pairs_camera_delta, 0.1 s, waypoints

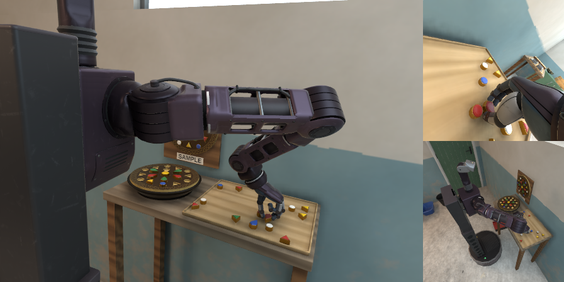R 172 223 784, -7 97 25, 100 7 2, 18, tips 13 24 105, 20 55 105, 6 54 105, -9 34 55, -18 33 49. Base. Camera 422, 7 -97 -25

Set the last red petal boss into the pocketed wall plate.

position x=+0 y=+0 z=+0 rotation rx=+0.0 ry=-0.3 rz=-0.1 grip=-16 thumb thumb_x=+1 thumb_y=+11 thumb_z=-4 index index_x=-1 index_y=-4 index_z=-2 middle middle_x=-1 middle_y=-6 middle_z=-3 ring ring_x=+0 ring_y=+0 ring_z=-2 little little_x=+1 little_y=+0 little_z=-2 | base forward=+0 left=+0 turn_left=+0.0
